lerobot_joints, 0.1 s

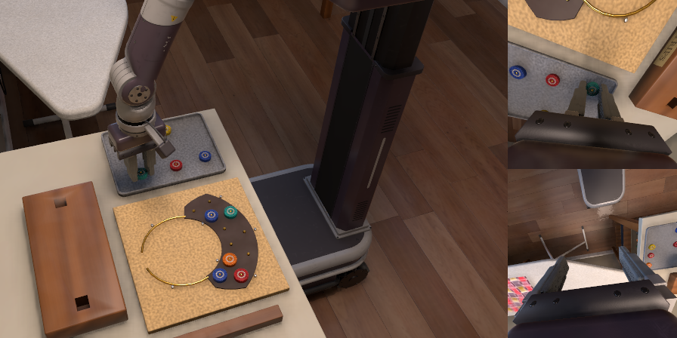R joints -9 26 23 128 0 3 10, 319 -146 234, 0 0 -100, 0 100 0, 94. L joints 5 71 28 55 0 25 -85, 516 226 45, 2 0 -100, 98 18 2, 24. Torso joints 930. Base. Camera 639 991 924, -29 -60 -75, -93 36 7
{"right_j1.pos": -9.5, "right_j2.pos": 25.5, "right_j3.pos": 22.8, "right_j4.pos": 128.5, "right_j5.pos": -0.1, "right_j6.pos": 3.2, "right_j7.pos": 9.6, "right_grip.pos": 100, "left_j1.pos": 4.7, "left_j2.pos": 70.7, "left_j3.pos": 28.3, "left_j4.pos": 54.8, "left_j5.pos": 0.0, "left_j6.pos": 25.2, "left_j7.pos": -84.6, "left_grip.pos": 26, "t1.pos": 930.0, "forward.pos": 0.0, "left.pos": 0.0, "turn_left.pos": 0.0}

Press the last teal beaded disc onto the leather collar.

{"right_j1.pos": -9.6, "right_j2.pos": 25.5, "right_j3.pos": 22.8, "right_j4.pos": 128.5, "right_j5.pos": -0.1, "right_j6.pos": 3.2, "right_j7.pos": 9.6, "right_grip.pos": 100, "left_j1.pos": 9.5, "left_j2.pos": 63.6, "left_j3.pos": 31.6, "left_j4.pos": 61.1, "left_j5.pos": 0.4, "left_j6.pos": 23.1, "left_j7.pos": -91.3, "left_grip.pos": 0, "t1.pos": 929.9, "forward.pos": 0.1, "left.pos": 0.0, "turn_left.pos": 0.0}
